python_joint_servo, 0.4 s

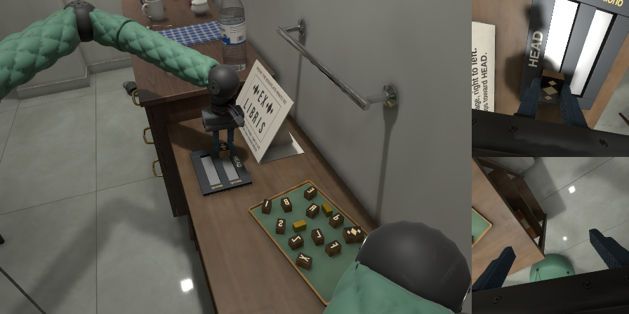R joints 94 37 -86 88 93 -96 51, 870 -175 219, 0 0 -100, 0 -100 0, 110. L joints 100 75 -110 110 93 -82 -39, 660 503 51, -8 -3 -100, -95 -28 9, 29. Torso joints 494. Camera 740 -351 711, -4 77 -64, 100 0 -7
right.servo_j([1.638, 0.652, -1.498, 1.544, 1.615, -1.681, 0.897])
right.gripper.move(0.110)
left.servo_j([1.743, 1.306, -1.923, 1.917, 1.615, -1.429, -0.687])
left.gripper.move(0.029)
torso.move(0.494)

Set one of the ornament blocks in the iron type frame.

left.servo_j([1.727, 1.304, -1.925, 1.911, 1.606, -1.414, -0.691])
left.gripper.move(0.015)
